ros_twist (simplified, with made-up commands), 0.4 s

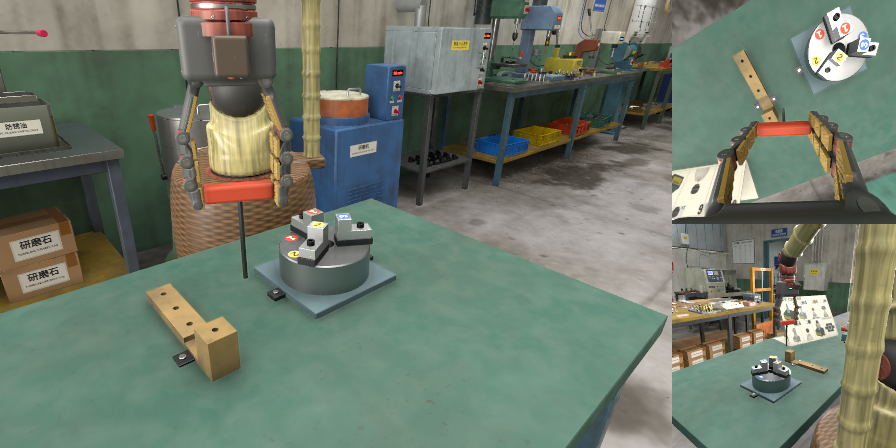R 607 -56 219, 0 0 -100, 0 100 0, 79. Camera 1087 -90 388, -87 28 -41, 30 96 2

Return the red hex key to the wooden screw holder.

twist: {linear: {x: 0.073, y: -0.087, z: -0.039}, angular: {x: 0.02, y: 0.00, z: 1.62}}
gripper: {position: 0.070}
